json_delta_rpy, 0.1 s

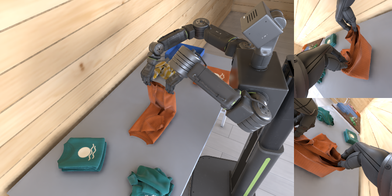R 548 -128 203, 0 1 -100, 35 94 0, 0, tips 12 33 105, 18 45 106, 4 45 105, -11 39 102, -23 41 92. L 415 -93 202, 0 0 -100, -87 -50 0, 0, tips 11 -35 105, 17 -44 106, 3 -46 106, -11 -38 103, -24 -40 92. Base. Camera 277 791 981, 22 -70 -68, -96 -26 -5

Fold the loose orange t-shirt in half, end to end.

{"right": {"position": {"x": -0.1, "y": -2.0, "z": 0.3}}, "left": {"position": {"x": -1.1, "y": -2.5, "z": 0.3}}, "base": {"forward": 0.7, "left": 2.5, "turn_left": 0.0}}
